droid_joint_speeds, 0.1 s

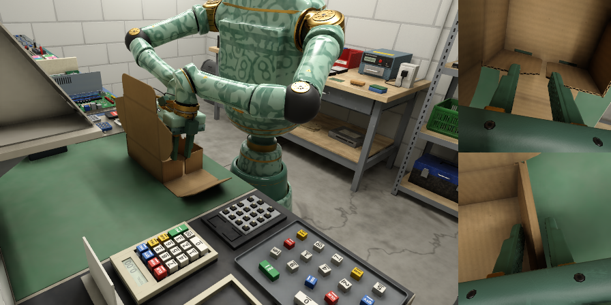R joints 81 25 -111 114 62 -107 133, 464 -107 38, 60 -15 -79, 0 -98 18, 26. L joints 72 30 -80 105 96 -108 17, 463 104 73, 13 -2 -99, -99 0 -13, 35. Torso joints 324. Base. Camera 889 765 504, -60 -65 -47, -75 66 5

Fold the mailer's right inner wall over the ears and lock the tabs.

[0.00, 0.00, -0.02, -0.02, 0.00, -0.01, -0.03, 0.77, 0.00, -0.01, 0.00, 0.00, -0.01, 0.00, 0.00, 0.66, 0.002, 0.000, 0.000, 0.00]
